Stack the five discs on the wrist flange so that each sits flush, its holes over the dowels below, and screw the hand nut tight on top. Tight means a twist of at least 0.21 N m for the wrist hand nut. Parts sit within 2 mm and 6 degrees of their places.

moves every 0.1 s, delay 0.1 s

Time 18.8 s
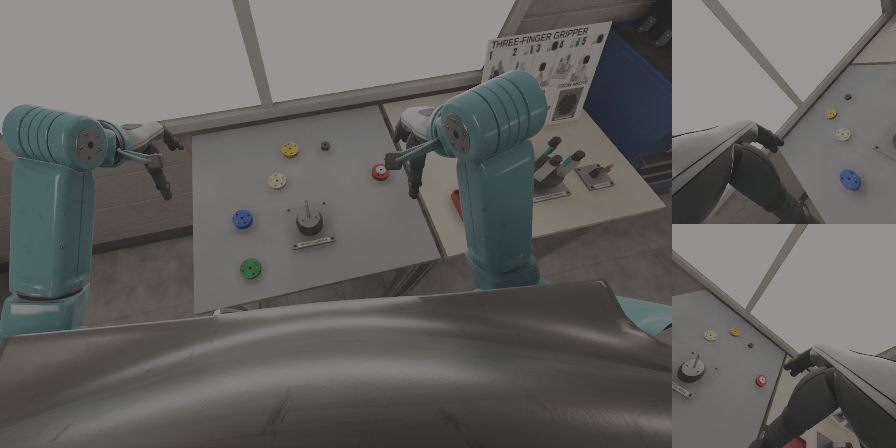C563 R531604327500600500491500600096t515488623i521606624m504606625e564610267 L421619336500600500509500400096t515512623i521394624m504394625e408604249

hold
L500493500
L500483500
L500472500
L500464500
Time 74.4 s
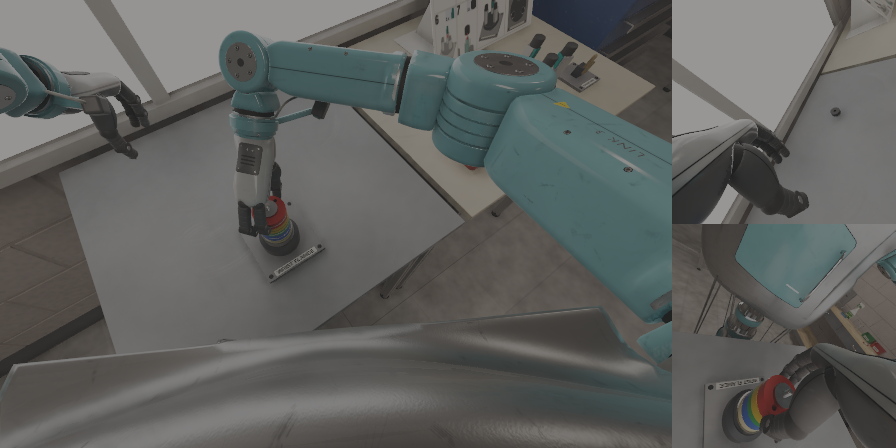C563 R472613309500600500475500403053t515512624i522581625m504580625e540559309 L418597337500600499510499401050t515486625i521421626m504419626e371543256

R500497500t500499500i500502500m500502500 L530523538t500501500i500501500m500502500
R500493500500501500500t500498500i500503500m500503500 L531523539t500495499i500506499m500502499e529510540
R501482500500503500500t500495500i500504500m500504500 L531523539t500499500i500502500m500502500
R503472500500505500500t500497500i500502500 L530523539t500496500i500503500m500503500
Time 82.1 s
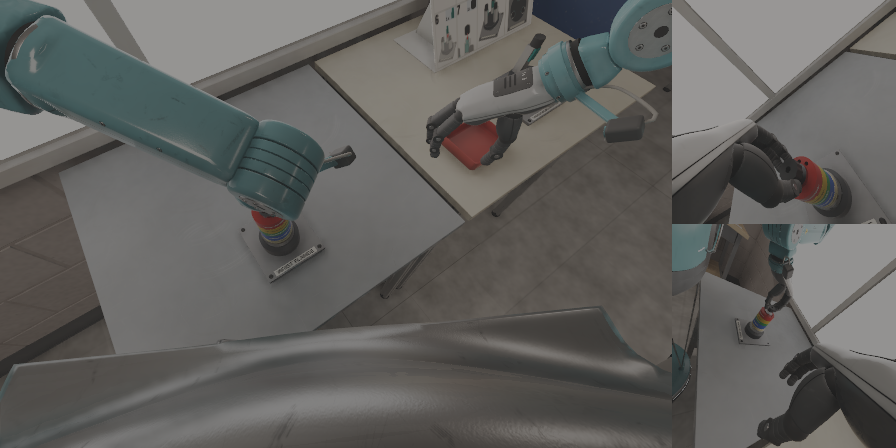C563 R550593324500600500404500527062t515508624i522585625m504585625e628544273 L472605308500600500571500430023t515472624i521432625m504436624e423533301

hold
Lm501504499
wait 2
L500500500500514500500t502477492i499517494m501505498
L499500500500530500500t503475491i499519494m501506498
L499501501500545500500
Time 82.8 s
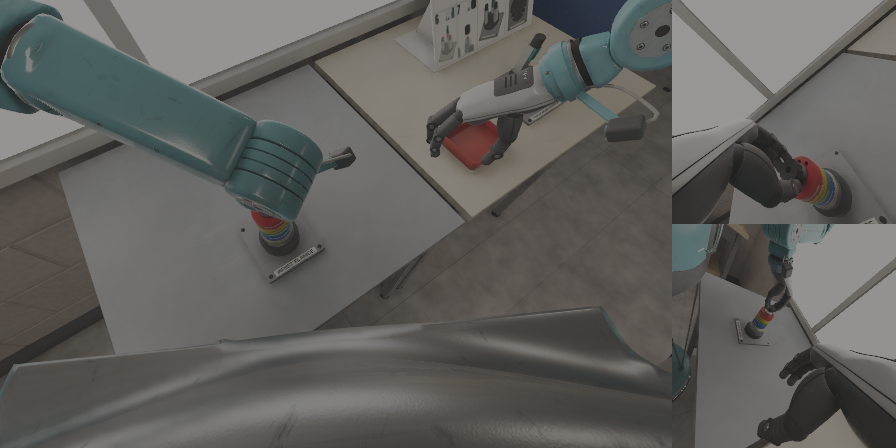C563 R550593324500600500404500527062t515508624i522585625m504585625e628544273 L472605308500600500561500421023t515472624i521432625m504436625e420531299

L499501501500555500500t502477492i499517494m500505498e456481481
L499500501499560499500t503474491i499519494m500506498
L499501500499560500500e446484467
L499501500500560500500t503475491e458482467
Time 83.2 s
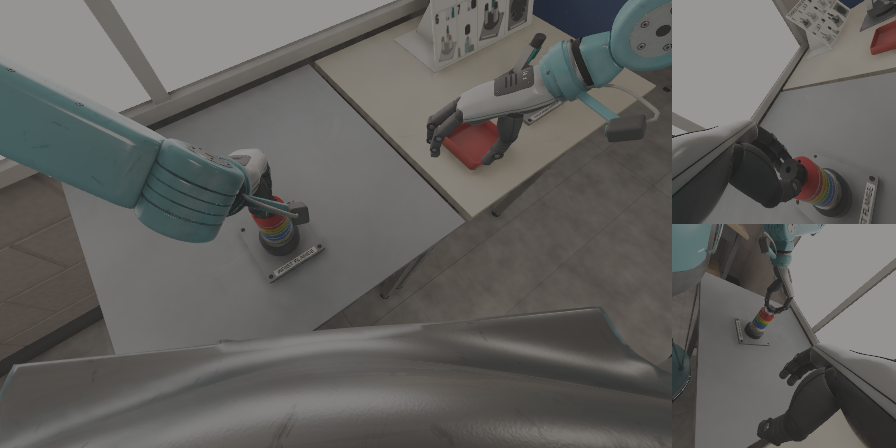C563 R550593324500600500404500527062t515508624i522585625m504585625e628544273 L472605308500600500498500400022t515472624i521432625m504436625e406525293

L500501500500558499500i500519494m501505498
L500500500500541499500t502477492i500519494
L500500500499523499500
L500500499499514500500
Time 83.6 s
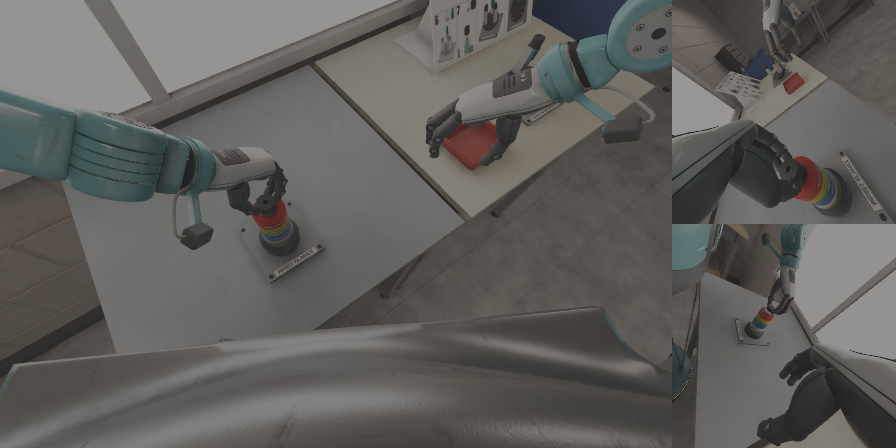C563 R550594324500600500404500527062t515508624i522585625m504585625e628544273 L471606309500600501429500429022t514471624i522432625m504435625e393518282

L500500499499512500500t504479492i498518494
L500501499499512500500
L500501499500512500500
L500500499500512500500e511488502
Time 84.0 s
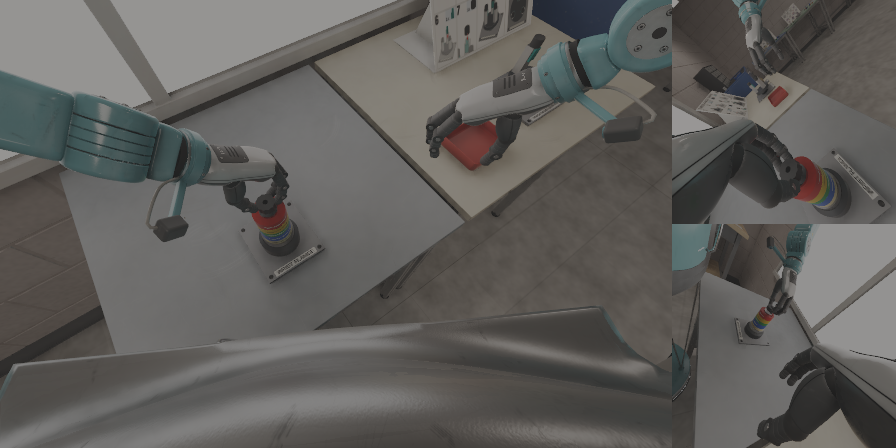C563 R550594324500600500404500527062t515508624i522585625m504585625e628544273 L471606309500600500416500446022t514471623i522432625m504435625e397512282

L500500499499511500500t504477492i498519494
L499501499499511501500e512489503
L500501499500512501500e505496502
L499500500500511501500e499503501
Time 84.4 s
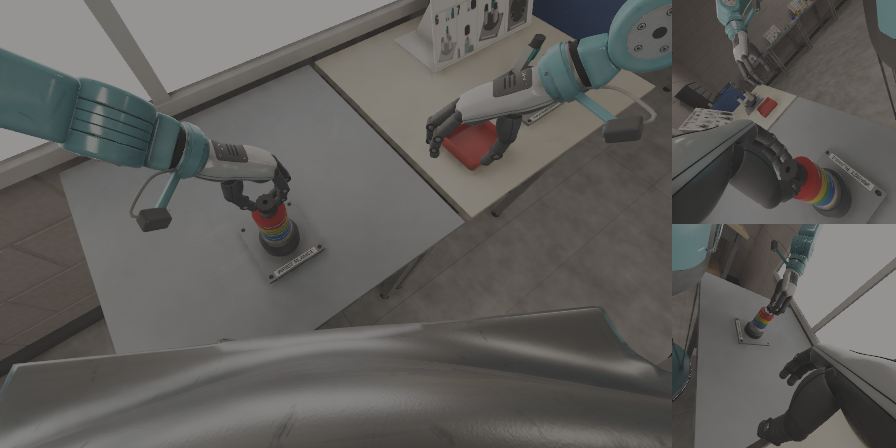C563 R550594324500600500404500527062t515508624i522585625m504585625e627544273 L471606309500600500408500462022t514471623i521432625m504435625e400508283

L500500500500510500500
L500501499499510500500
L500500499499510500500
L500500499499510500500t503483495i500515496m500503499
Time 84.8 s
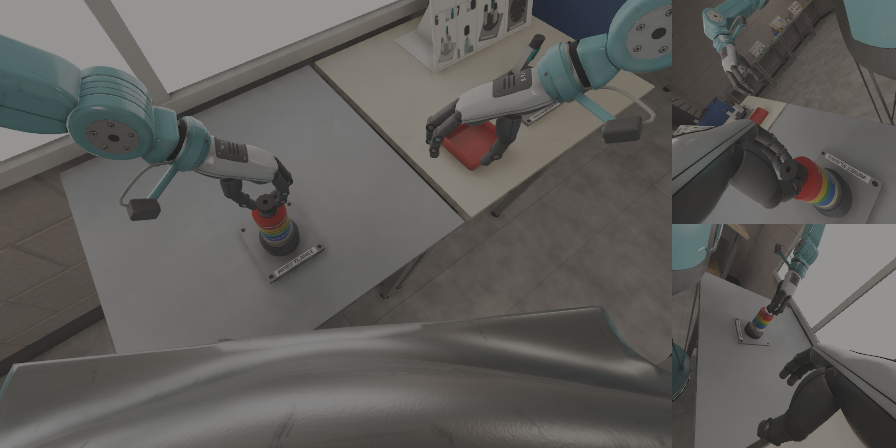C563 R550594324500600500404500527062t515508624i522585625m504585625e628544273 L471606309500600500403500476022t515471623i521432625m504435625e394516282

L500500499500510501500t503482494i500516495m501504499
L500501499500510500500t503479493i499518494m501505498e490521499
L500501499500510500500t504476492i499519494m501506498
L499500499500510500500e495521500
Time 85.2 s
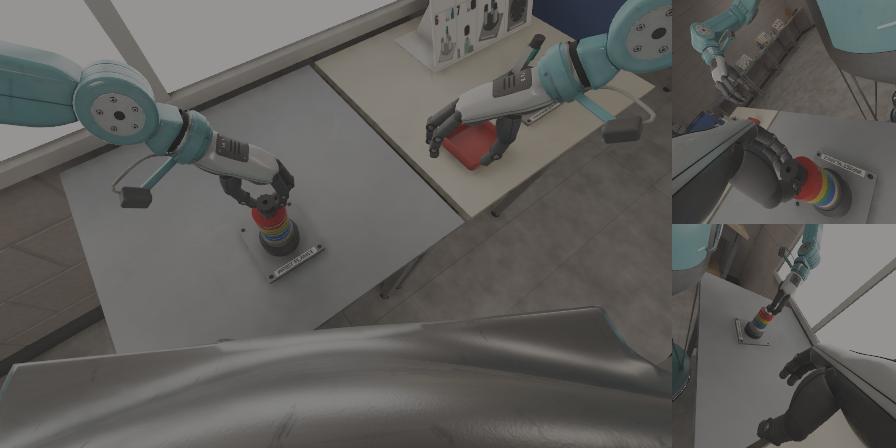C563 R550593324500600500404500527062t515508624i522585625m504585625e628544273 L472606309501600500401501490023t515471624i521432625m504435625e391524282

L500500499500510501500t504475491i499520493
L500500499500510501500e499516502
L500500499499512500500
L500501499499527500500e504528507
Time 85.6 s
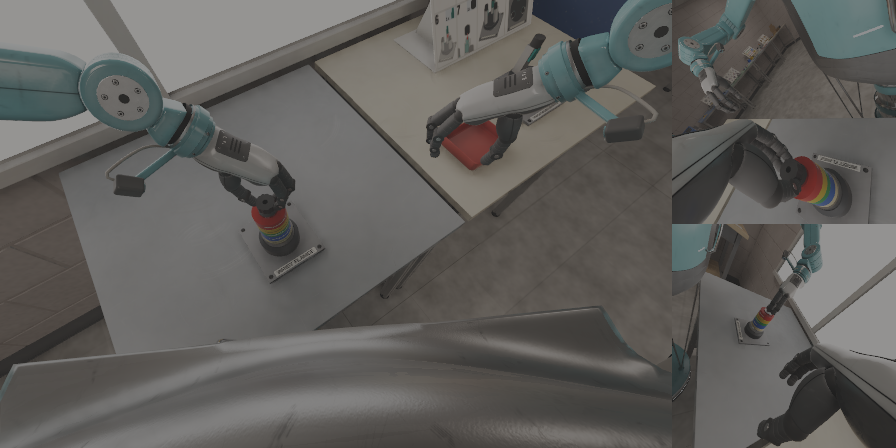C563 R550593324500600500404500527062t515508624i522585625m504585625e628544273 L472606309500600500400500505022t515471624i522432625m504435625e390531282

L500501499500545501500
L500501499500556501500t504476492i498519494
L500501499500560500500e542511529
L500501499500561500500
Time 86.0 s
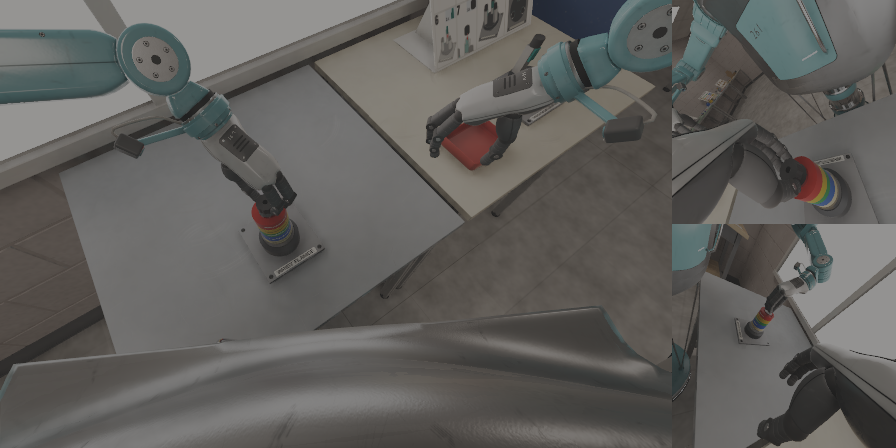C563 R550594324500600500404500527062t515508624i522585625m504585625e627544273 L472606309500600500423500564023t514471624i521432625m504435625e401540291

L500501499500561501500e550501525
L500501499501561501500e549495521
L500501499501561501500t504477492i500518494m500505498e546491516
L499500499501561501500
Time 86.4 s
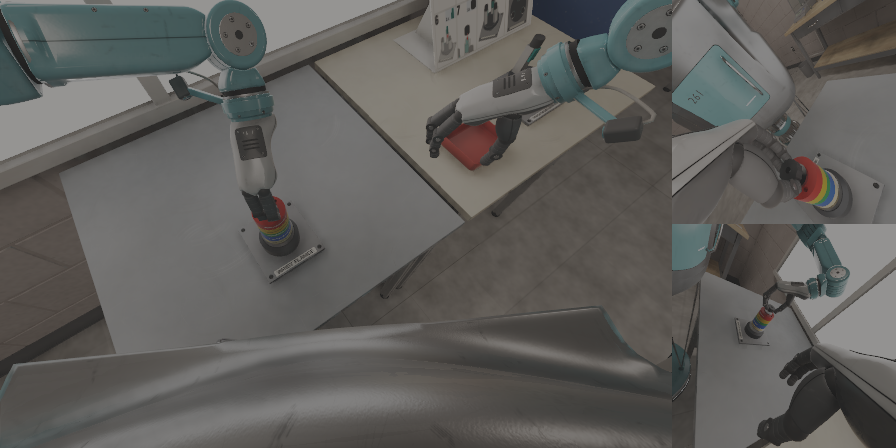C563 R550594324500600500404500527062t515508624i522585625m504585625e627544273 L472606309501600500489500599023t515472624i520432625m504435625e416540299

L499500499501560501500t503480494i500515496m500504499e533492507
L499501499500552501500t501491498i499506499m500501500
L499501500500542501500t500501500i499500500m500499500
L499501500501526500500i499499500e508494501
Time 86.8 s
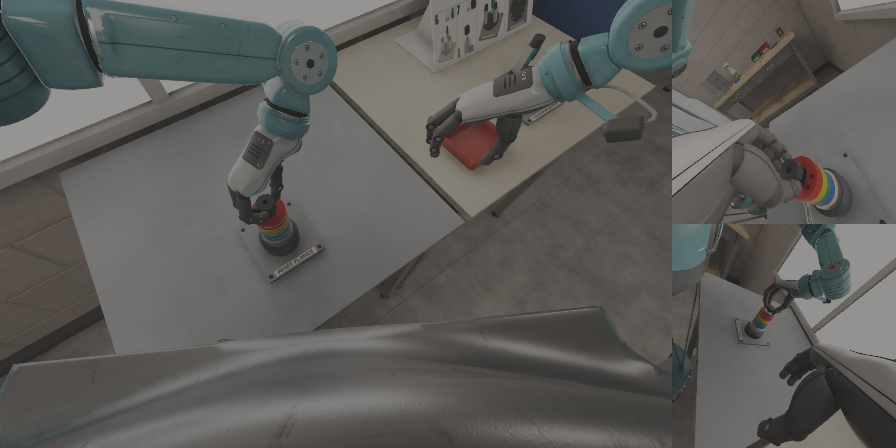C563 R550593324500600500404500527062t515508624i522585625m504585625e627544274 L472606309500600499572501570024t515473624i521432625m504436625e431537302

L499500500501511500500t500501500i500498500m501498500
Lt500501500i500498500m501497500
L500500500t500502500i500497500m500497500
Li500499500
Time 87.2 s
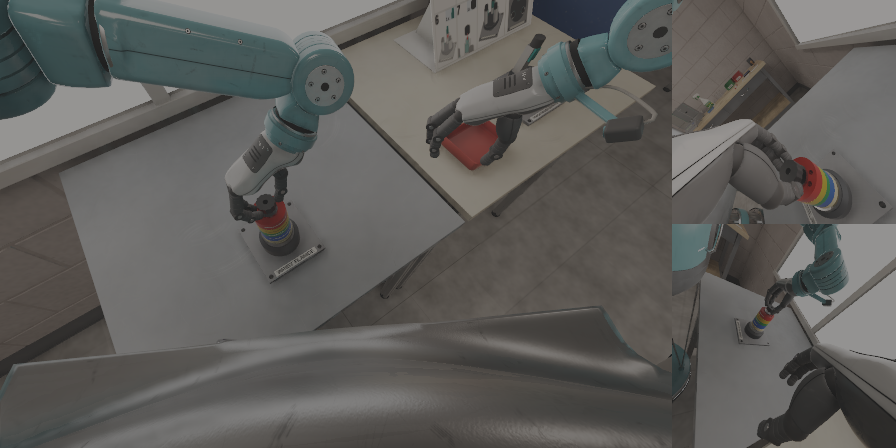C563 R550593324500600500404500527062t515508624i522585625m504585625e628544273 L472606309500600500582500557029t515476624i521430625m504433625e432536302

L500500500500495500500i500501500
L500500501500482500500t500501500m500498500
L500500501500468500500
L500501501500456500500e483506497
